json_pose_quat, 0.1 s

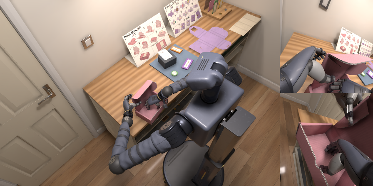R 427 23 837, 1 0 -100, 71 71 1, 51, tips 15 14 124, 21 79 125, 4 80 125, -13 80 122, -28 82 109. L 518 104 959, 11 -90 -43, -99 -8 -8, 73, tips 16 -2 124, 21 -90 126, 4 -90 125, -13 -90 122, -28 -92 108. Base. Camera -182 535 2184, 48 -33 -82, -68 -73 -11
{"right": {"position": [0.427, 0.023, 0.837], "rotation": [0.006, 0.382, 0.924, 0.001], "gripper": 0.051, "thumb": [0.015, 0.014, 0.124], "index": [0.021, 0.079, 0.125], "middle": [0.004, 0.080, 0.125], "ring": [-0.013, 0.080, 0.122], "little": [-0.028, 0.082, 0.109]}, "left": {"position": [0.518, 0.104, 0.959], "rotation": [0.336, 0.606, -0.587, 0.417], "gripper": 0.073, "thumb": [0.016, -0.002, 0.124], "index": [0.021, -0.090, 0.126], "middle": [0.004, -0.090, 0.125], "ring": [-0.013, -0.090, 0.122], "little": [-0.028, -0.092, 0.108]}, "base": [0.000, 0.000, 0.000]}

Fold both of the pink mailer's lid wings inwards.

{"right": {"position": [0.426, 0.022, 0.827], "rotation": [0.006, 0.385, 0.923, 0.005], "gripper": 0.049, "thumb": [0.019, 0.016, 0.124], "index": [0.021, 0.079, 0.126]}, "left": {"position": [0.529, 0.106, 0.952], "rotation": [0.380, 0.636, -0.548, 0.389], "gripper": 0.070, "thumb": [0.015, -0.005, 0.124], "index": [0.021, -0.091, 0.126], "ring": [-0.013, -0.091, 0.122]}}
